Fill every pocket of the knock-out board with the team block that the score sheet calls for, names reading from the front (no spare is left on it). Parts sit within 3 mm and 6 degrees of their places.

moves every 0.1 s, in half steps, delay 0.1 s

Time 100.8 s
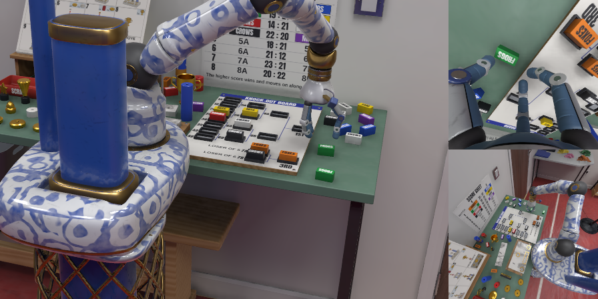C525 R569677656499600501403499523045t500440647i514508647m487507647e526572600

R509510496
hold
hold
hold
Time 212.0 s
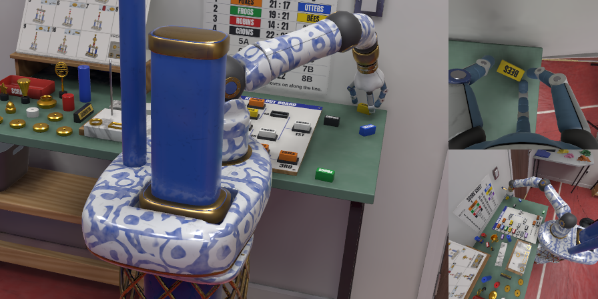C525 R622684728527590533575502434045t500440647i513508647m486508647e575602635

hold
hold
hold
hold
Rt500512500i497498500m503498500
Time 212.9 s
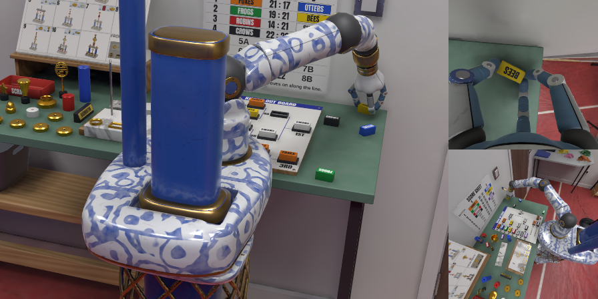C525 R622685728527590533575502434032t500450647i509507646m491507646e575603636

Rm504495498
Ri499494498m502495498
Rm500495499
Ri500495499
Rm499495499
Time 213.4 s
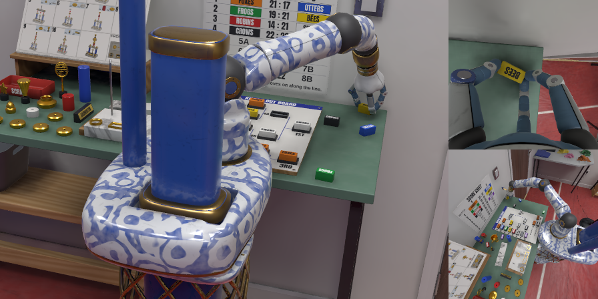C525 R622685728527590533575502434031t500451647i508507646m492507646e575603636

hold
hold
R498490494499494498500
R496476486499486498500
R491456467500466500500
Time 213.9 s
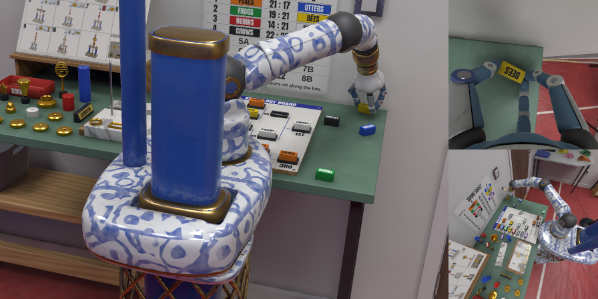C525 R622684727527590534577501436031t500451647i508507646m492507646e575602635

R484446450501446502500
R476458438501428502500
R469476437501414502500
R465490443501410502500e525522431
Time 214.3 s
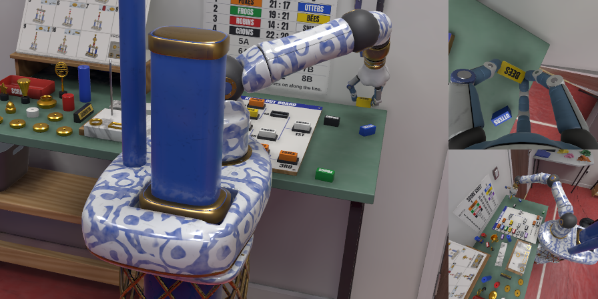C525 R618674717511590543597500475031t500451647i508507646m492507646e581597619

R460496452501410502500e514516460
R453498461501408502500e505510487
R449500467499408503500e501512508
R442500475500408504500e497514525
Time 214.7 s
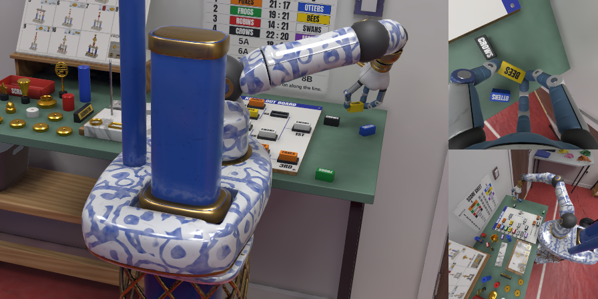C525 R608673707483590541592499540031t500451647i508507646m492507646e585600609

R437500483500408504500e493514540
R433500489499408503500e488512555
R427500496499410503500e481504564
R422500500499410503500
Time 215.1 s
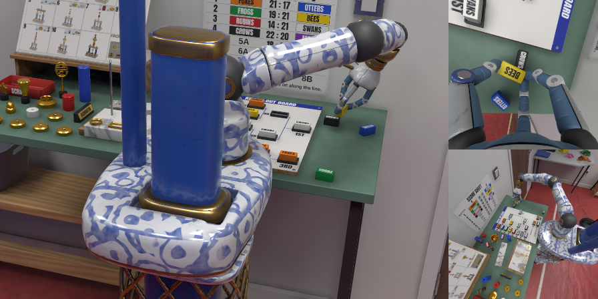C525 R592674702459589518539499592031t500451647i508507646m492507646e582602619

R420500505498408501500
R416500511498408501500
R412502517498410501500e457500585
R409502521496410502500e447496585
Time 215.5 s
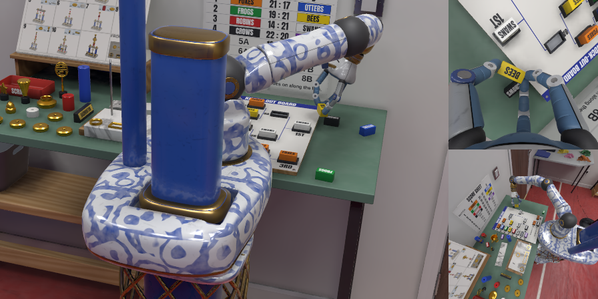C525 R577674703456589492481499598031t500451647i508507646m492507646e578603630

R409498525496410502500e442504585
R409500531498410501500e437508583
R410502533498412501500
R417512535498422501500
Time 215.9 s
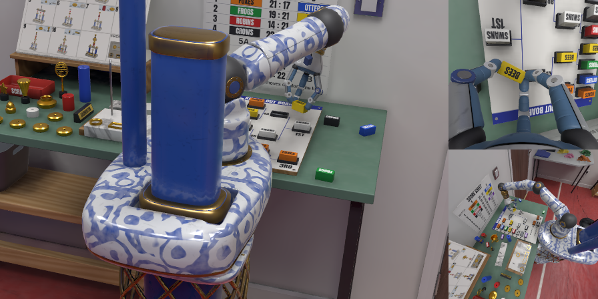C525 R555674708473589463419500559031t500451647i508507646m492507646e563604652

R431520533500434500500
R455520523500456500500
R476514510500478500500
hold
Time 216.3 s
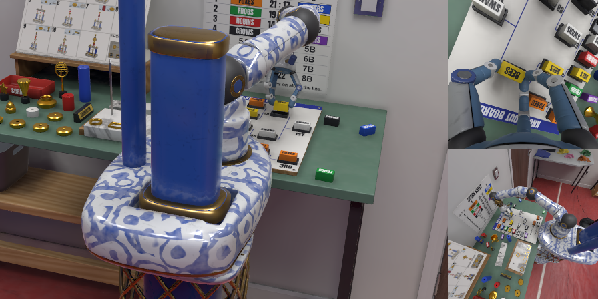C525 R545678713487589456404500528031t500451647i508507646m492507646e554607660

R498500501
hold
R500500500
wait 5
R501500497497500499500
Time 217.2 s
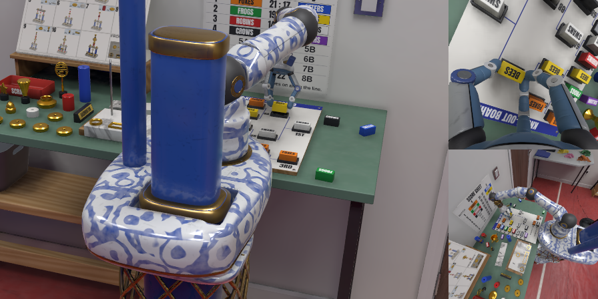C525 R545678713487589456404500527031t500451647i508507646m492507646e553607661

R501504497495498498500
R500506500
R500508500
R500510500499500498500
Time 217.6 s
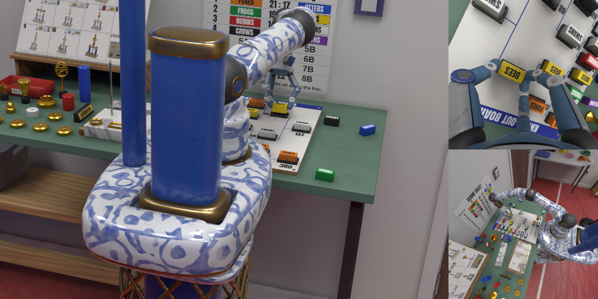C525 R545679713489588454403501526031t500451647i508507646m492507646e552608662

R500512500
R500512500
R500510500
R500510500
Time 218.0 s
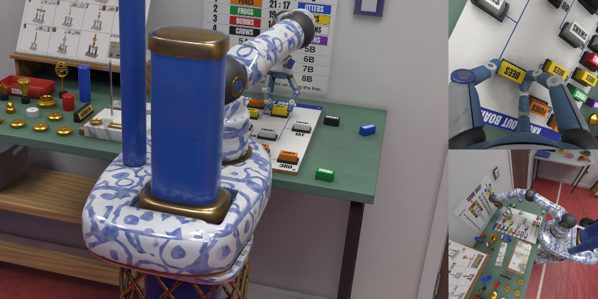C525 R545682713489588453404502526030t500451647i507507646m492507646e551610662

R499498498
hold
hold
Rm500495499
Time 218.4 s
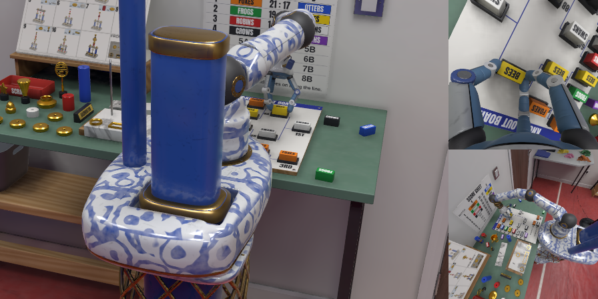C525 R545681713489588454403502526031t500451647i508507646m492507646e551610662

hold
hold
R499506498502500495500
R499510498502500488500
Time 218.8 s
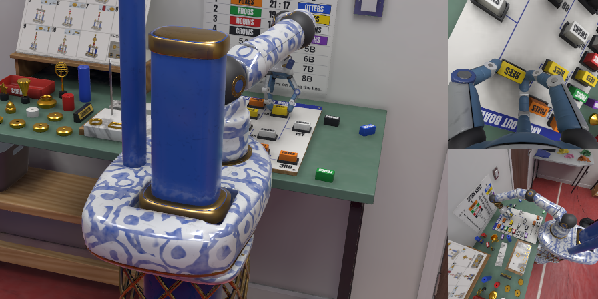C525 R545682713491588454403503526031t500451647i508507646m492507646e552609662

R499508498
R500504500501500497500
Rm499498500
hold
